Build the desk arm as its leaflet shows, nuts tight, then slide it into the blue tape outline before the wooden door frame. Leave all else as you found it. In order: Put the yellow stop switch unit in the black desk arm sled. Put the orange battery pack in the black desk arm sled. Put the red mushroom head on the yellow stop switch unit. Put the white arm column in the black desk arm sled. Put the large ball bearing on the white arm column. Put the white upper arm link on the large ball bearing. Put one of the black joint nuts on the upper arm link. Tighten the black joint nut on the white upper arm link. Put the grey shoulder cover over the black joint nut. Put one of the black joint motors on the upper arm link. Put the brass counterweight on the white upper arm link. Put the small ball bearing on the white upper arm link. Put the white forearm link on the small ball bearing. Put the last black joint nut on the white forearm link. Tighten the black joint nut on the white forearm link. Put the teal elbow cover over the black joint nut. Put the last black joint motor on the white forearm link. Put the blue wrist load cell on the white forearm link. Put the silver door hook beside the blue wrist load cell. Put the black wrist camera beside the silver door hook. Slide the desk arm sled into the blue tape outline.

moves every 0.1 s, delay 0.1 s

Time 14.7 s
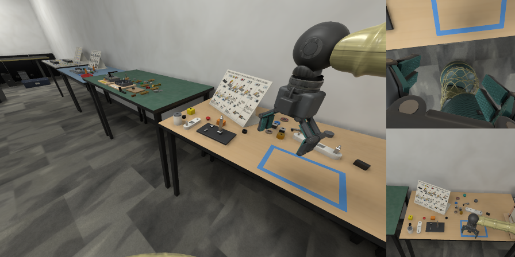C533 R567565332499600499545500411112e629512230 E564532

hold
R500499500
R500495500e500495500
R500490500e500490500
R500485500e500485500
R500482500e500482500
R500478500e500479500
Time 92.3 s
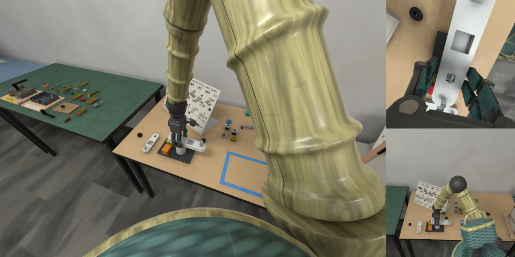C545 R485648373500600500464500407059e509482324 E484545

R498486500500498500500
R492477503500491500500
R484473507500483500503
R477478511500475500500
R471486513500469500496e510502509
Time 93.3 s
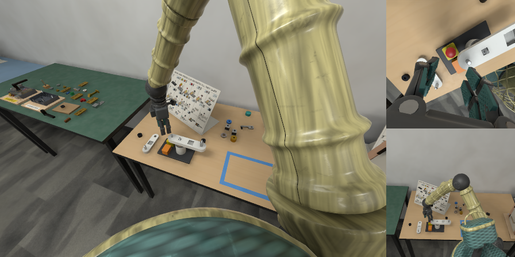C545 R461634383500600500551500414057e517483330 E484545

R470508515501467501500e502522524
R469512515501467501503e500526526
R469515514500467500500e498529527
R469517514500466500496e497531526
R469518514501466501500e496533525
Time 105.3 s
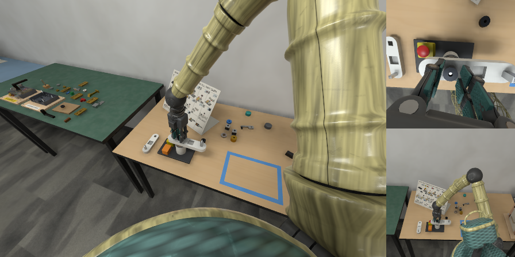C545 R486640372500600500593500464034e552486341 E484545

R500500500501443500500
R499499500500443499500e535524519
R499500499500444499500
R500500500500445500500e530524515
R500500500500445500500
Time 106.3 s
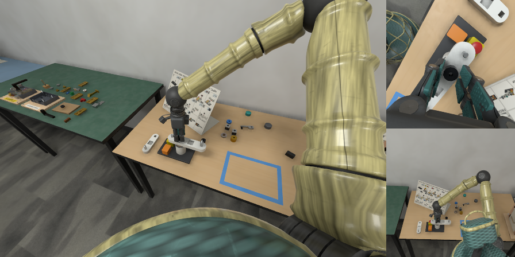C545 R485640372500600500483500599034e582511357 E484545

R499501500500448500500e514519507
R499500500500448500500
R500500500500448500500e512517505
R500500500501448500500
R500500499501448500500e510516505
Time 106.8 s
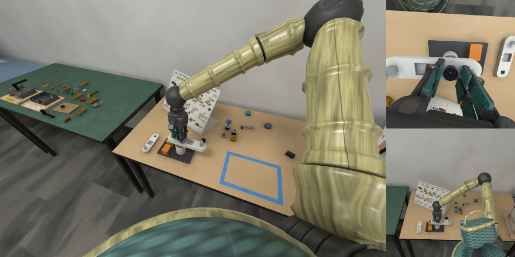C545 R485640372499600500408500539034e588520360 E484545

R499499499500451499500
R500501500500459499500e506512504
R500500500500471500486
R500500499500486500500
hold
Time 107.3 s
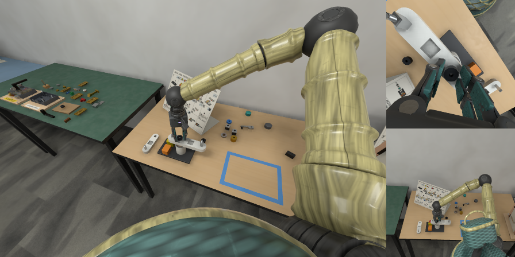C545 R485640372500600500403500476027e591525361 E484545

R500500500500500500500
hold
R500500500500500500492
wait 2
R500500500500515500500
R500500500500531500500e496493498
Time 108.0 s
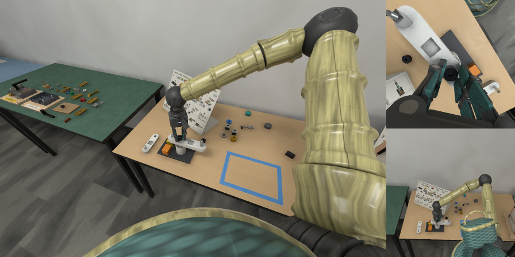C545 R485640372500600500402500478027e591524361 E484545

R500500500500542500500
R500500500500548501500e493488496
R500500500500552500500
R500500500500552500500e490486496
R500500500500552500500
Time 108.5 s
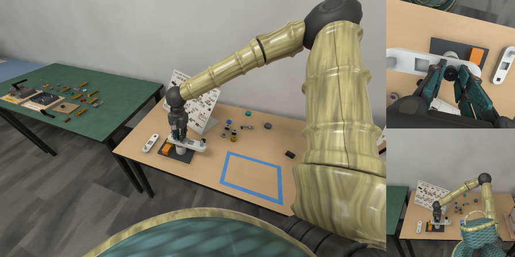C545 R485640372500600500420500560027e587518359 E484545

R500500500500552501500e489484494
R500500500500552500500
R500500500499552500500e485482493
R499500500500553500500e484482493
R500500500500554500500
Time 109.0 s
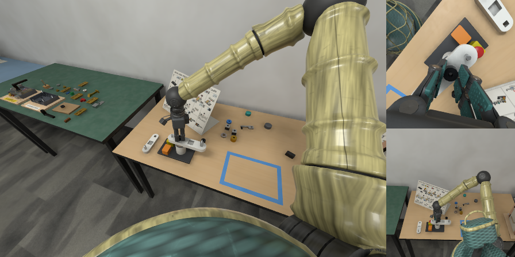C545 R486640372500600500508500600027e579508356 E484545

R500500500500554500500e479479490
R500500500499554500500
R500501500499554500500e475477488
R500501499500556500500e471476486
R500501499500557500500
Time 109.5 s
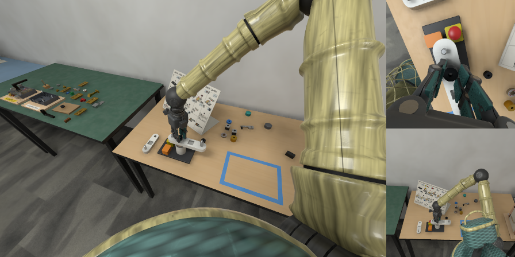C545 R485641372500600500590500544026e566496349 E484545

R500501499500557500500e464476482
R500501499499557500500
R500501499499557500500e460479480
R500501499500557499500e458481479
R500501499500557499500
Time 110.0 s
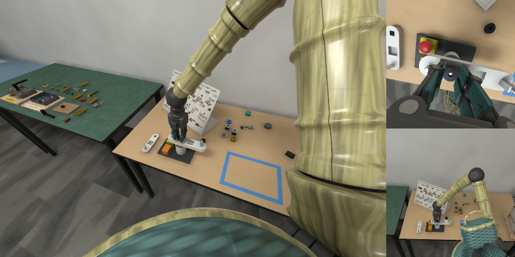C545 R485640372499600500580500440026e547484339 E484545

R500501499499558499500
R500501499499558499500e460489480
R500501499500555499500
R500501499500547500500
R500501499500536500515e467496483
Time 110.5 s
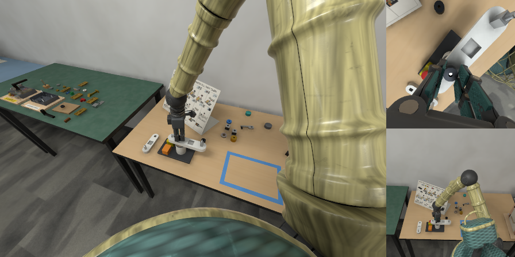C545 R485640373500600500486500401026e527478328 E484545

R500501499500520499507
hold
hold
R500500500500497500500
R499500500500485500500
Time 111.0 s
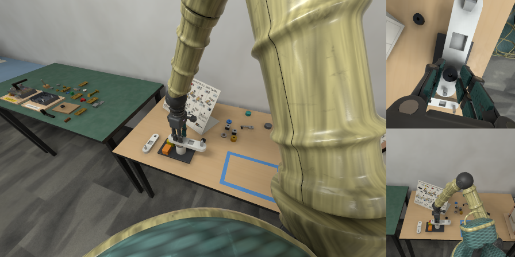C545 R485640372500600500462500408034e521477325 E484545

R499500499500471500500
R500500500500457500500
R501500500500447500500e535506519
R500500500500444500500
R500500500500444500500e539511521
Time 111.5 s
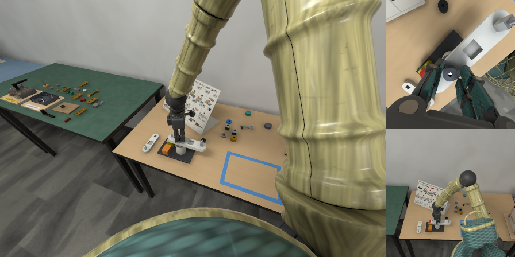C545 R485641372500600500534500406034e536480333 E484545

R500499500500443499500e540514522
R500499500501443500500
R500500500501443500500e539519521
R500500500500443500500
R500500500500443500500e538524520
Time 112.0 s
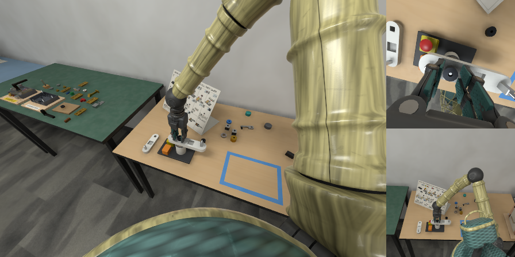C545 R485641372500600500599500487034e558490345 E484545

R500500500500444500500e534524517
R499500500501444499500e531525516
R499500500501445499500
R500500500500446500500e525523513
R500500500500446500500e524523512
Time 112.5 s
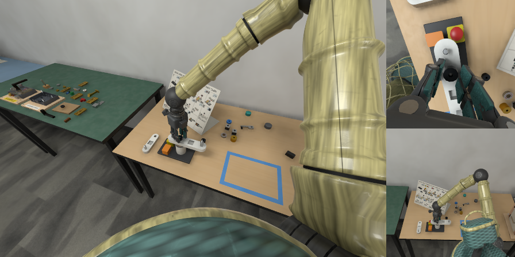C545 R485641372500600501559499581034e574503353 E484545

R500500499500447500500
R500500499500447499500e518521509
R500500500501448499500
R500500500501448500500e515519507
R499500499500448500500
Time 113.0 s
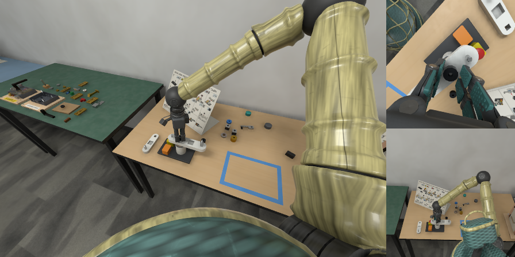C545 R486640372500600501463500593034e584514358 E484545

R500501500500448500500e512517506
R499500500500448500500e512517506
R500500500500448500500
R500500500501450500500e509515504
R499500499501456500500
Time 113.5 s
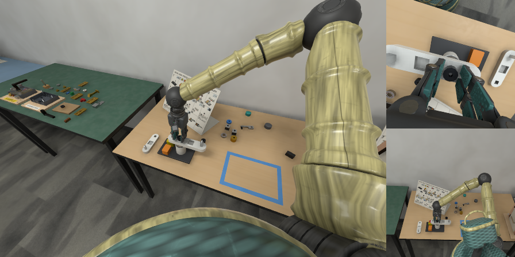C545 R486641372499600500402499519034e590522361 E484545

R500500499500465499486e505510503
R500499500500480499500
hold
hold
hold
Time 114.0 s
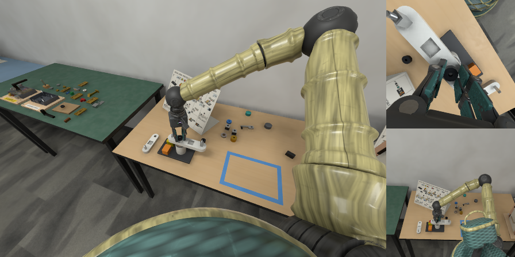C545 R485640372500600500403500476027e591525362 E484545

R500500500500500500492
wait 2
R500500500500515500500
R500500500500530500500e496493498
R500500500500541501500
R500500500500549501500e493487496
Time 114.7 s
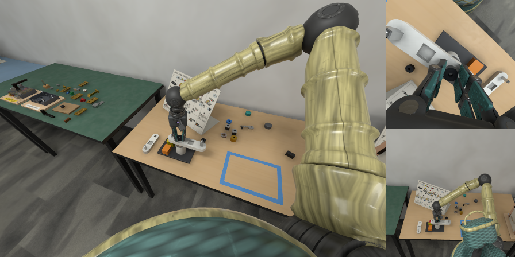C545 R485640372500600500401500516027e589522361 E484545

R500500500500552500500
R500500500500552500500e489485495
R500500500500552500500
R500500500500552500500e488484495
R500501500500552500500
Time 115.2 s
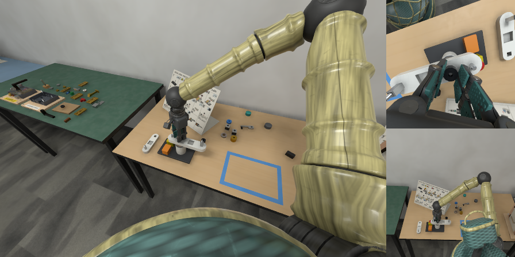C545 R485641372500600500459500591027e584514358 E484545

R500501500499552500500
R500501500499552500500e483482492
R500501500500553500500e482482491
R500501500500554500500
R500501500500554500500e476478489
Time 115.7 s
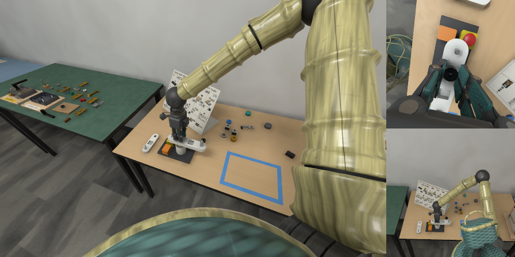C545 R485641372500600500556500583027e574502353 E484545

R500501499500555500500
R500501499499556500500e470477486
R500501499499556500500e468478485
R500501499500557500500e465478483
R500501499500558500500
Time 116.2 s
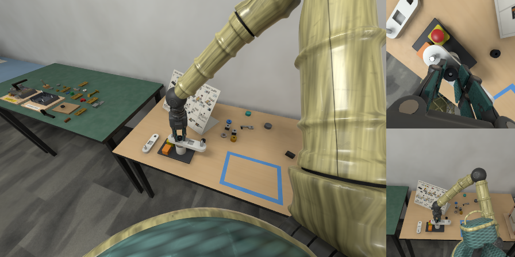C545 R485641372500600500600500491026e558490345 E484545

R500501499499557500500
R499501499499557499500e459482480
R500501499500558499500
R500501499500557499500e459487479
R500501499500556499500
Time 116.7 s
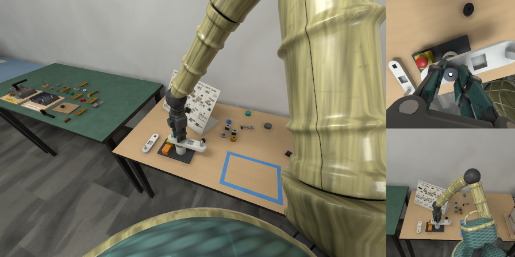C545 R486641373500600500537500407026e537480334 E484545

R500501499500555500500
R500501499500548500500e468495485
R500501499499536499514e473497487
R500501499499520500507
hold
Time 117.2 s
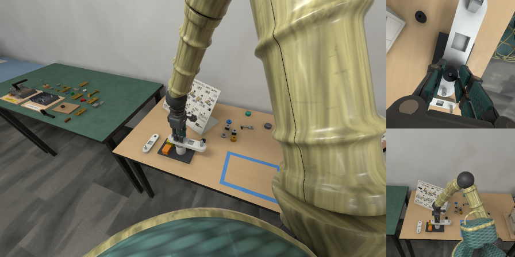C545 R486641372500600499462499408039e522478325 E484545

hold
R500500500500497499500
R499500500500485499500
R499500499500471500500
R500500500500457500500e527504515
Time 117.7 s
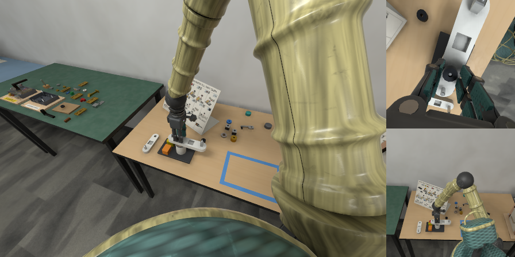C545 R486641372500600499483499401034e525478327 E484545

R501500500501447500500
R500500500500444500500e537509520
R499500499500444500500
R500500500500444500500e540514521
R500500500500443500500
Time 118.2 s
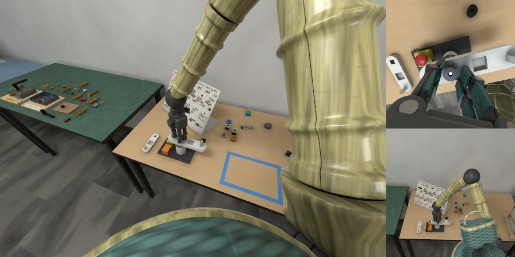C545 R485641372500600500577500437034e545483338 E484545

R500500501501443500500e540520522
R500500500501444500500
R500500500500443499500e537523519
R499500500500443499500
R500500500500445500500e532524516
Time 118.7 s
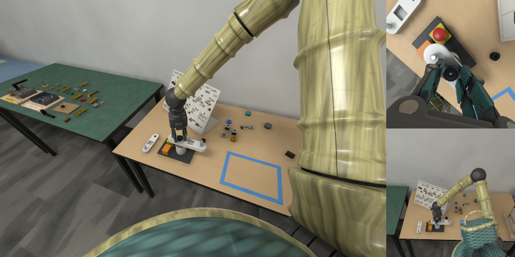C545 R485641372501600500592499540034e565495348 E484545

R500500499500446500500e530524515
R500500500500446500500
R500500500501446500500e523522511
R499500500501446500500
R500500500500447499500e518521509
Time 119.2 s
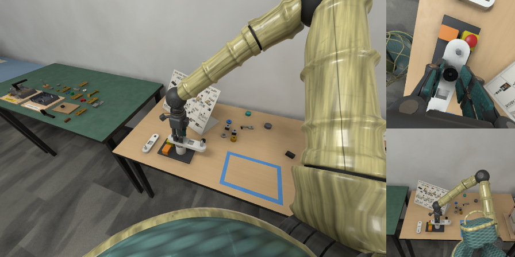C545 R485641372500600500512500599034e578508355 E484545

R500500500500448499500
R499500499500449500500e515519507
R499499499501449500500
R500500500501448500500e513517506
R500500500500448500500
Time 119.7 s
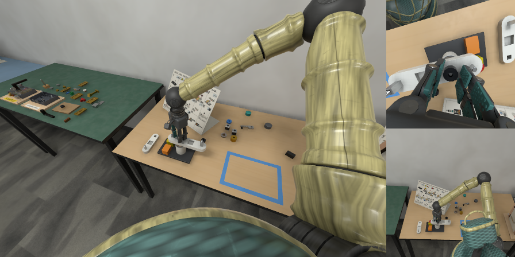C545 R485641372500600501423499564034e586517359 E484545

R500501500500448499500e510516506
R500500500500450500500
R499500499500456500500e508514504
R500500499501464500486
R500500500500480500500
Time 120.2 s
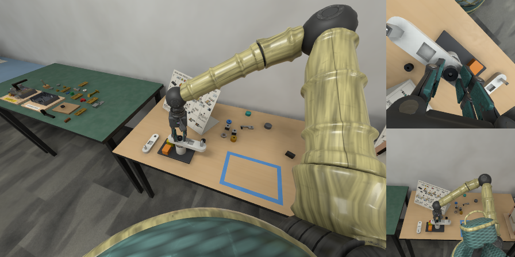C545 R485641372500600500402500483030e591525361 E484545

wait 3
R500500500500500500492
hold
hold
R500500500500515500500
R500500500500530500500e495492498
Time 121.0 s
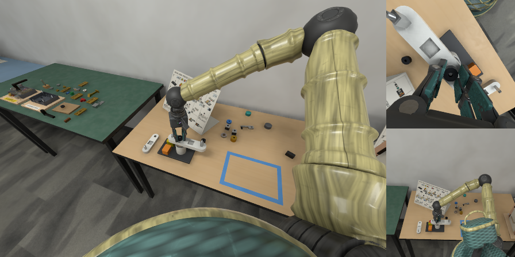C545 R485641372499600499402499480026e591524361 E484545

R499500500500541500500e494492498
R500500500500549500500
R500500500500552500500e490485495
R499500500500552500500
R499500500500552500500e489484495
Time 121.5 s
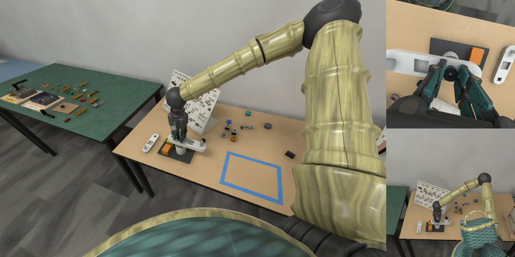C545 R486641372500600500421500562026e586517359 E484545

R499500500500552500500
R500500500500551501500e487482493
R500500500500552501500e487483493
R499500500499553500500
R499500500499553500500e481480491
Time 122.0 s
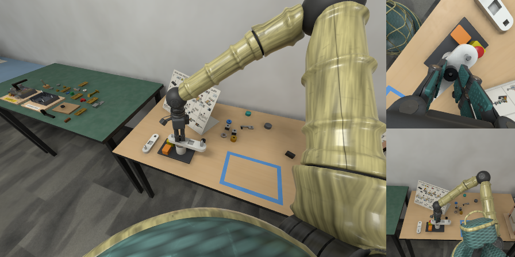C545 R485641372499600500509500600026e578507355 E484545

R499500500500553500500
R499500500500554500500e477479489
R499500499500555500500
R499501499500555500500e472477486
R499501499499556500500
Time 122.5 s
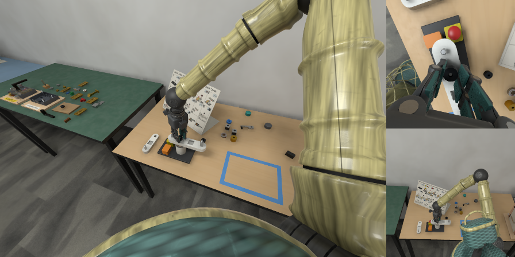C545 R485641372500600500590500543026e565495349 E484545

R500501499499557500500e466477483
R500501499500557500500e463478482
R499501499500557500500
R499501499500557500500e459481479
R499501499500557500500
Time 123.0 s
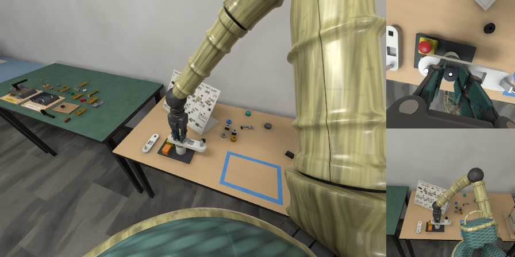C545 R485641372500600500580500440026e545484338 E484545

R500501499500557500500e460487479
R500501499500557499500
R500501499499556499500e461492481
R500501499500547500500
R500501499500536500514
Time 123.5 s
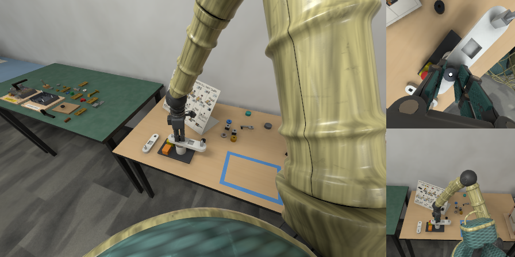C545 R486641373500600500486500401026e526478328 E484545

R500501499500520499507
R500501500500506499500
R499500500
R500500499500497500500
R500499499500485500500
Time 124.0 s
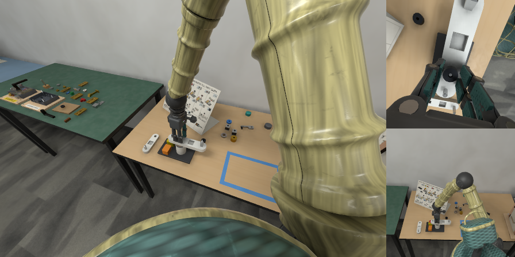C545 R485641372500600500462500408034e522478326 E484545

R499499500500471500500
R500500500500457500500
R500500500500448500500e533507518
R500500500500444500500
R500500500500443500500e539512521
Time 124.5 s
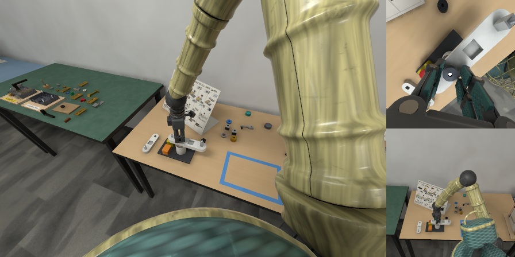C545 R485641372500600500533500406034e536481333 E484545

R500500500501443500500e540514521
R500500500501444500500
R500500500500444499500e539520521
R500500500500443499500
R500500500500443500500e537523519
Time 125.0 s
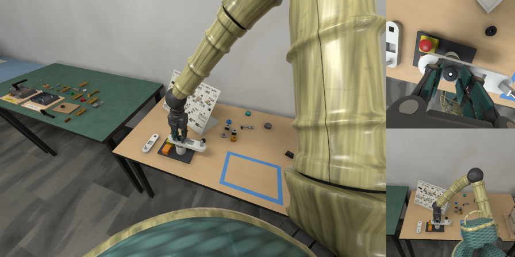C545 R486641372501600500599499486034e557490345 E484545

R500500500500444500500e535524518
R500500500501445500500e531524516
R499500500501446500500
R499500499500446499500e525523513
R500500499500446499500
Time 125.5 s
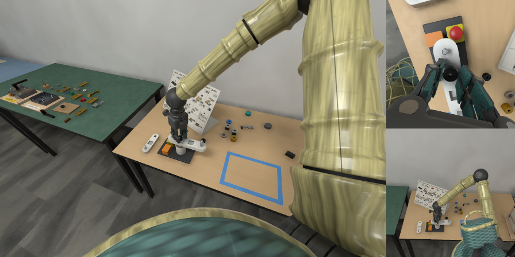C545 R485641372500600501560499580034e574503353 E484545

R500500500500447500500e521522510
R500500500500448500500
R500500500501448500500e517520508
R499500500501448500500
R500500500500449499500e513518507
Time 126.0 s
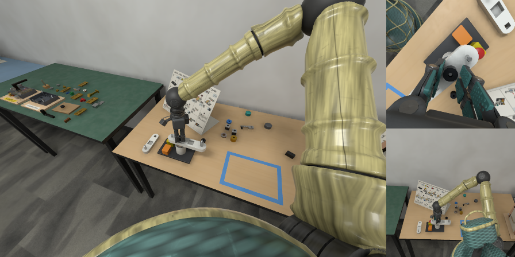C545 R486641372500600500464499593034e584514358 E484545

R500500500500448499500
R500500500500448500500e512516505
R499500499500448500500
R500500500501450500500e509514504
R499500500501456500500
